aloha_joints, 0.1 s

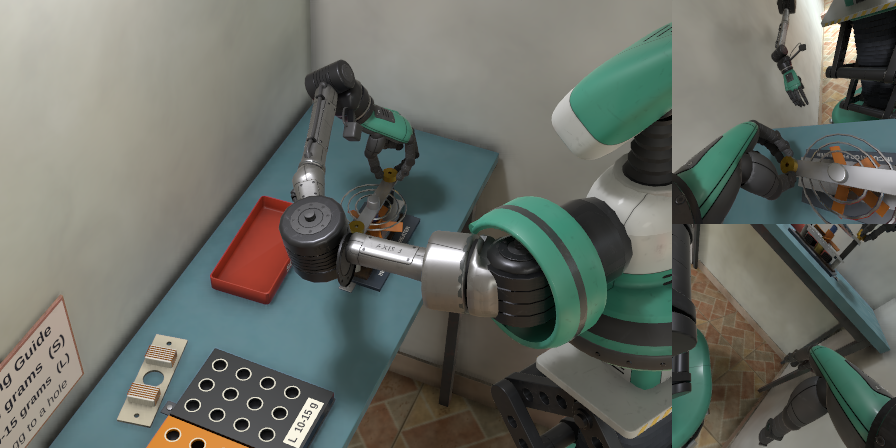R joints -41 42 3 136 43 -45 -25, 262 -200 693, 0 0 -100, 71 71 0, 96, tips 15 -12 123, 21 106 124, 4 106 125, -12 107 122, -28 104 102. L joints 87 36 -75 80 113 -85 -72, 508 82 920, 1 1 -100, 42 91 1, 18, tips 15 -29 124, 25 -62 126, 6 -63 125, -9 -40 60, -21 -40 54. Torso joints 216. Base. Camera -554 938 2123, 59 -41 -70, -57 -82 0
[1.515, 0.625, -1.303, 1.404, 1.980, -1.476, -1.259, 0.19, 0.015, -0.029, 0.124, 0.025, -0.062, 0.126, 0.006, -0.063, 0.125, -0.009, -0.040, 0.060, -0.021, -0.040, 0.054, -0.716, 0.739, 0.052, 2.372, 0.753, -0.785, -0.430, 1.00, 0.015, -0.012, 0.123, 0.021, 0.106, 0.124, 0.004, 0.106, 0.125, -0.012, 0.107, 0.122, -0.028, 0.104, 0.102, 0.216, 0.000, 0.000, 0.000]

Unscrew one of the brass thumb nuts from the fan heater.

[1.493, 0.792, -1.315, 1.657, 1.835, -1.181, -0.767, 0.03, 0.017, -0.046, 0.119, 0.023, -0.053, 0.123, 0.006, -0.055, 0.122, -0.010, -0.041, 0.057, -0.021, -0.040, 0.052, -0.715, 0.739, 0.051, 2.371, 0.753, -0.786, -0.430, 1.00, 0.015, -0.012, 0.123, 0.021, 0.106, 0.124, 0.004, 0.106, 0.125, -0.013, 0.107, 0.122, -0.028, 0.104, 0.102, 0.217, 0.000, 0.000, 0.000]
